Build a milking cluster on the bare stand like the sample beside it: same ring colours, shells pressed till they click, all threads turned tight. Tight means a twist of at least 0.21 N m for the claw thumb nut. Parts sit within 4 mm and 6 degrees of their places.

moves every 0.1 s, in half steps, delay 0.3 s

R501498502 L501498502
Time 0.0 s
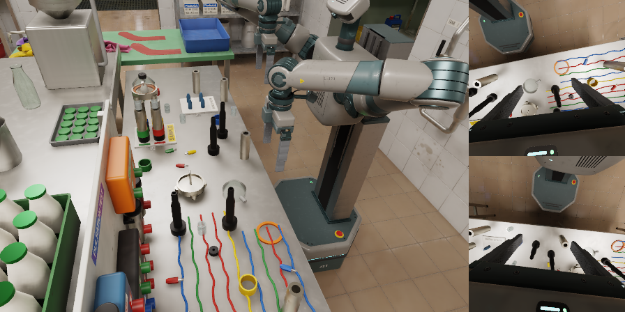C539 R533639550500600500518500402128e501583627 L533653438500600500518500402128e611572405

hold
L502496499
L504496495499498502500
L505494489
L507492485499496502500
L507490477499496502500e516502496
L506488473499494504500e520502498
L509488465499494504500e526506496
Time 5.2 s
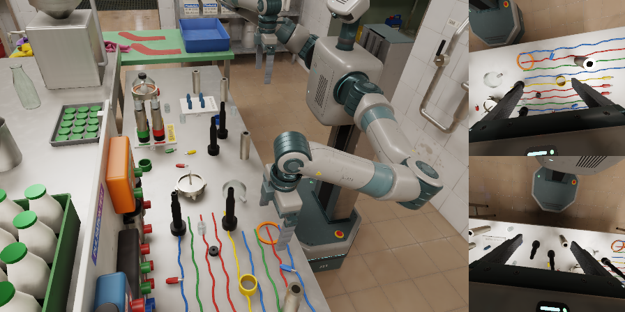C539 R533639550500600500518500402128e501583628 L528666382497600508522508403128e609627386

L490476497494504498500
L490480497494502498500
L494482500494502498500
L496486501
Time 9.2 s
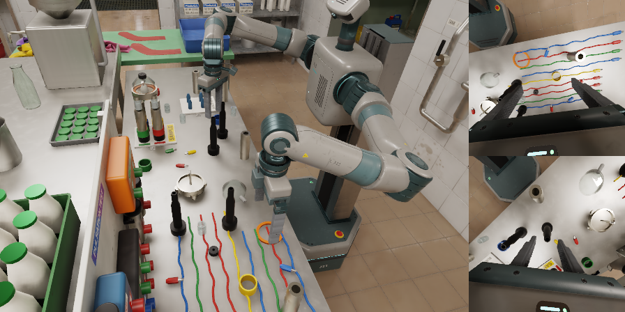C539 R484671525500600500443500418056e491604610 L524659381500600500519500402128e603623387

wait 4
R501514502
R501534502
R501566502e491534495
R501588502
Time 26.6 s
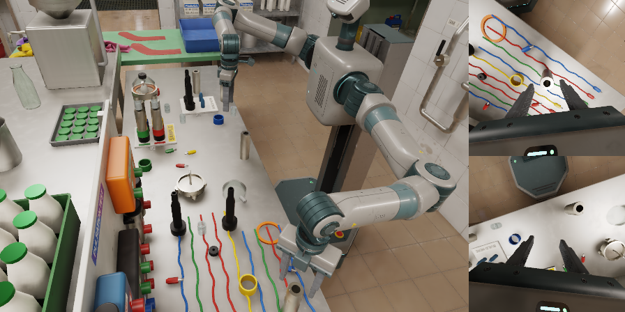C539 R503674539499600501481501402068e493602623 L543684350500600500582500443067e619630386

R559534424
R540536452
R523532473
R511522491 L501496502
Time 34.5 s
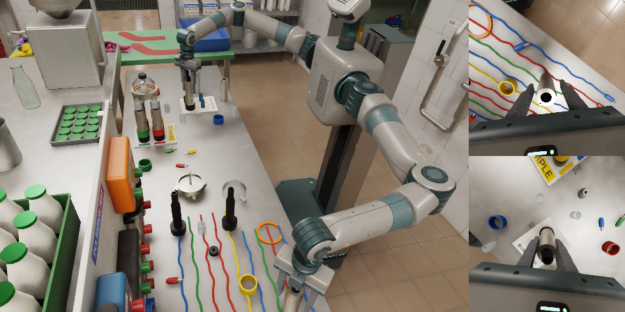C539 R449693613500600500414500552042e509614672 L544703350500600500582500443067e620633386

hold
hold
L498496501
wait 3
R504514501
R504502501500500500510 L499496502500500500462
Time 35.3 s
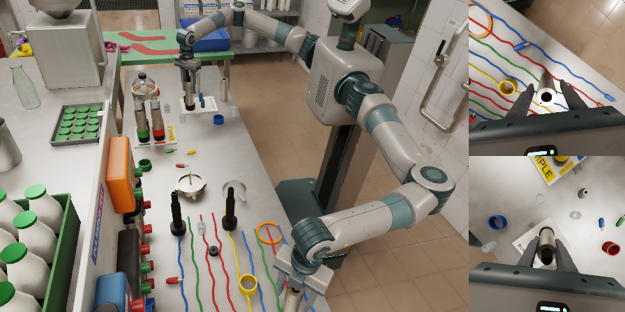C539 R449693613500600500414500552042e509614672 L543703349500600500582500443067e620633386

R504500501
hold
hold
hold
hold
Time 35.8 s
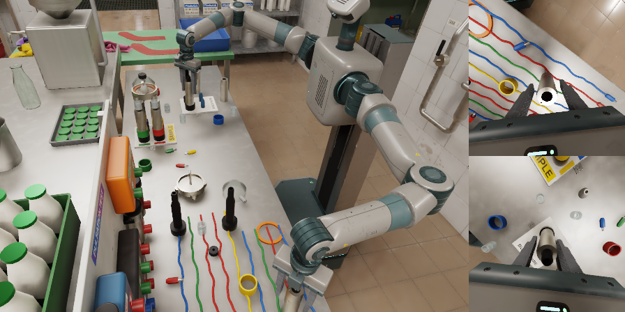C539 R449694613500600500414500552052e509614672 L543703349500600500582500443067e620633386

hold
hold
R501496502 L501496502
R501484502 L501482502
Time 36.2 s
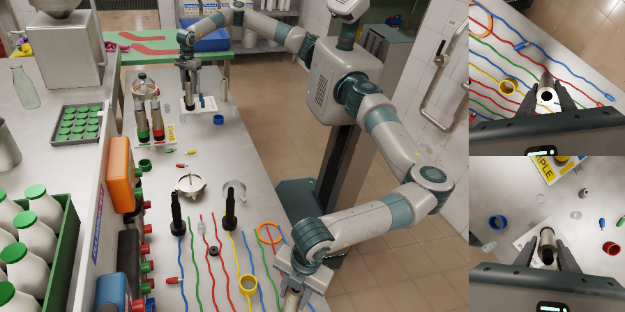C539 R449693613500600500414500552052e509613673 L543703349500600500582500443041e620633386

R501468502 L501460504
R501440502 L497426516
R501412502 L491406535
R504384501 L474414578
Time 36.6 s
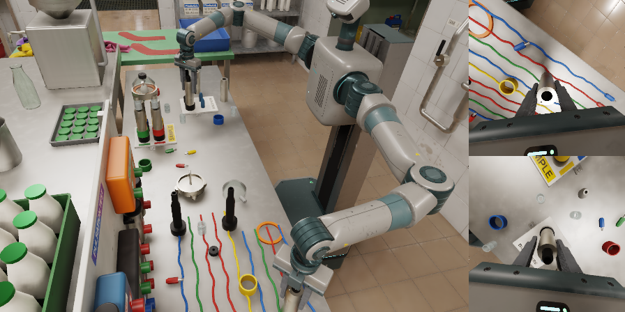C539 R449690613500600500414500552052e509613673 L543700350500600500582500443042e620633386

R511368497e510440488 L459438619
R536378478 L447464651
R566402455e509458492 L443480665500500500500e468490501
R597450436e510464495 L444486671
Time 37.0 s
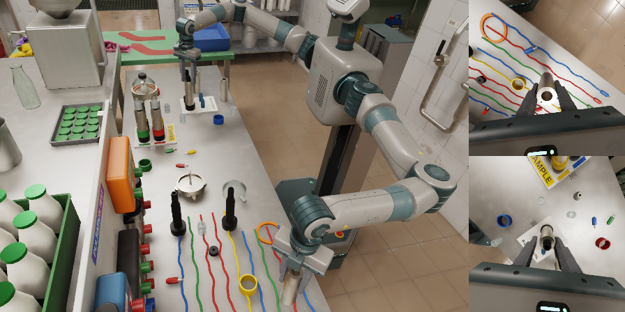C539 R449675613500600500414500552052e511606672 L540689359500600500582500443042e620631386

R615492424e506476495 L443488673
R623524419e500484492 L442488675
R621542418e491496487 L440490674
R605558430499500498500e486504483 L440490674
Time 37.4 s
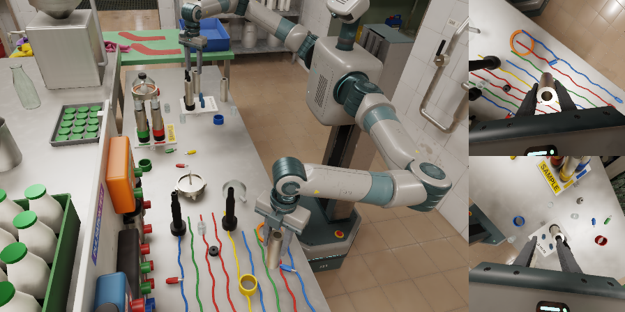C539 R464664602499600500414499552052e513599672 L529686388500600499582499443042e615630386

R581570447 L440490674
R552568468 L441490672
R528558483 L442490675
R512536495 L442490675e367480539
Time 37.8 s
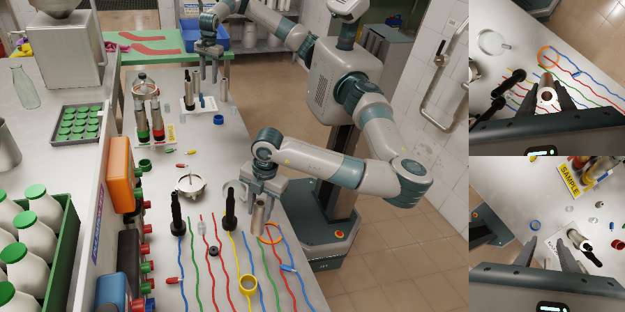C539 R478672592499600501414499551052e512599670 L521685412500600499582499443042e601628387

R506518500 L443488673
L442488670
L444488671
L442488670
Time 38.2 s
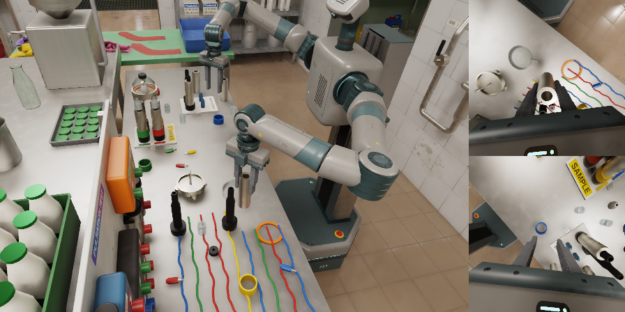C539 R482679590500600500414500551052e510602669 L510683442500600499582499443042e581625392

L442488670
L442490670e360480601
L443490671
L443490671
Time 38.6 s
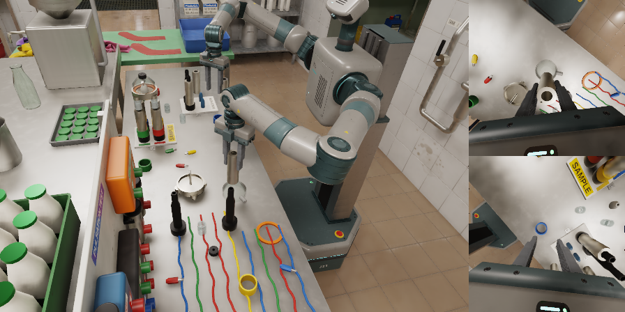C539 R482679590500600500414500551052e510602669 L500682469500600499582499443042e558623404

L444488669
L448490658
L452490642
L464492612e434490599
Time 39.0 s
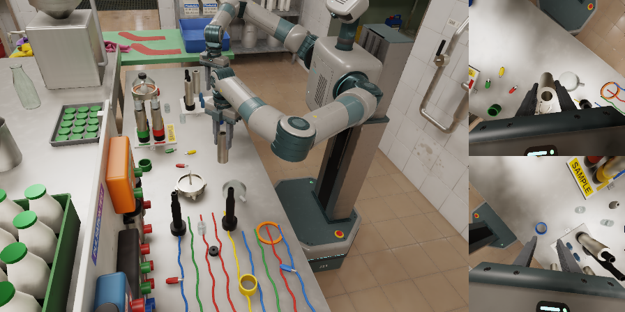C539 R482680590500600500414500551052e510602669 L491681496501600499582499443042e537620422

R502498499 L473492582
L486494546
L494496521
hold
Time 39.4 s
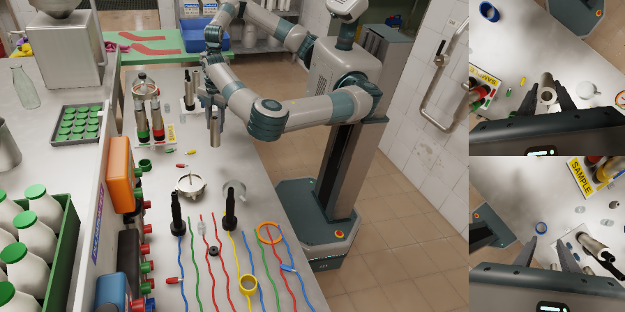C539 R482680590500600500414500551052e510602669 L484680514501600499582499443042e525618439

hold
hold
hold
hold
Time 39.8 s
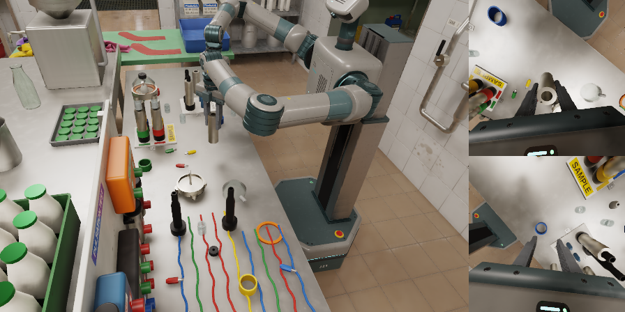C539 R482680590500600500414500552052e510602670 L484680516500600500582500443042e524618441

L503498497
R503498497 L506498495
L506500495
hold
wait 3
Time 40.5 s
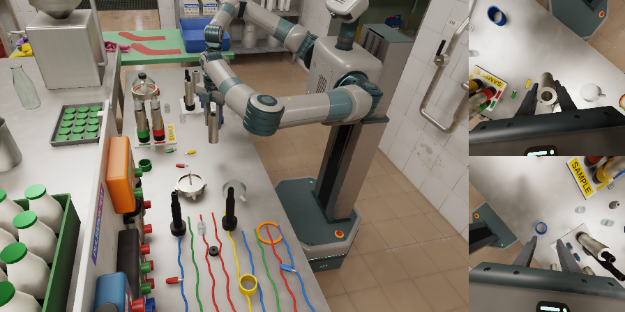C539 R482680590500600500414500552052e510602669 L484680515500600500582500443042e524618441

L502496499 B502495499
B505485495
B509471491
B513458487
B517447484
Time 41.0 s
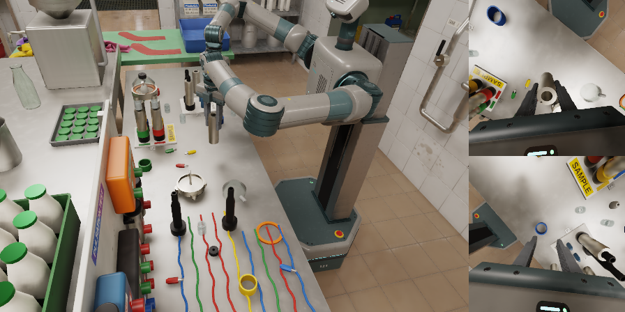C539 R481679590500600500414500552052e509602672 L484680516500600500582500443042e522618443

R500500506 B518442482
B518441482
B517445483
B515451485
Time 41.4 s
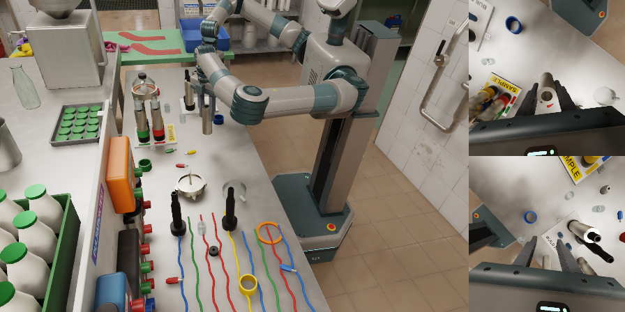C539 R472680618500600500417500556052e505602696 L471680544500600500579500439042e507618467

R503496495 B512461487
B509473491
B504487496
hold
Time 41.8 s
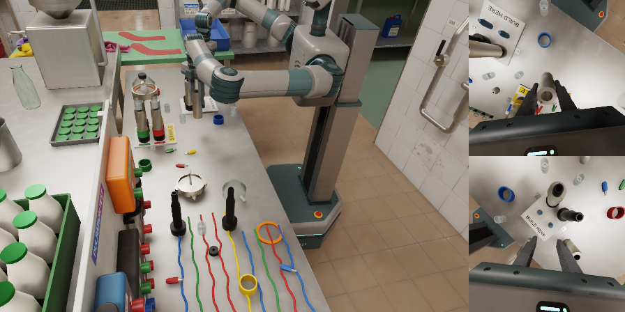C539 R466680642500600499419501559052e501602721 L461680568500600499577499436042e494618492

hold
hold
hold
hold
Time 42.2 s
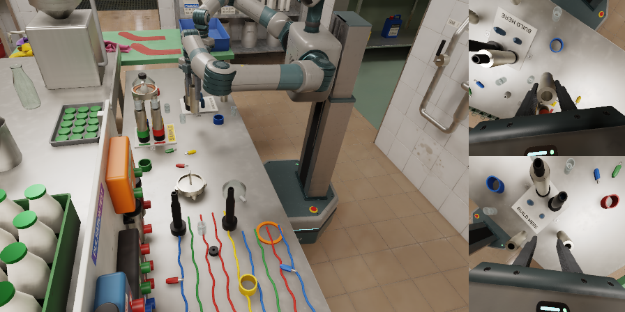C539 R464679648500600500420500560052e501601724 L459680574500600500576500435042e492618495

hold
hold
hold
hold
